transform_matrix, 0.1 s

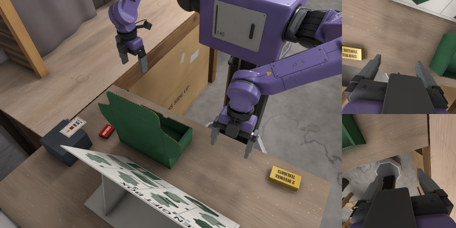R 410 -271 142, 0 0 -100, 0 -100 0, 94. L 488 207 97, 18 3 -98, 18 -98 0, 94. Camera 907 373 737, -48 -46 -75, -63 77 -6
right matrix: 1.000 0.000 -0.001 0.410 0.000 -1.000 0.001 -0.271 -0.001 -0.001 -1.000 0.142; gripper: 0.094
left matrix: 0.967 0.176 0.182 0.488 0.174 -0.984 0.028 0.207 0.184 0.004 -0.983 0.097; gripper: 0.094

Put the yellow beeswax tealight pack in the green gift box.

right matrix: 1.000 -0.001 0.000 0.410 -0.001 -1.000 0.000 -0.271 0.000 0.000 -1.000 0.142
left matrix: 0.971 0.197 0.136 0.462 0.195 -0.980 0.029 0.276 0.139 -0.002 -0.990 0.086
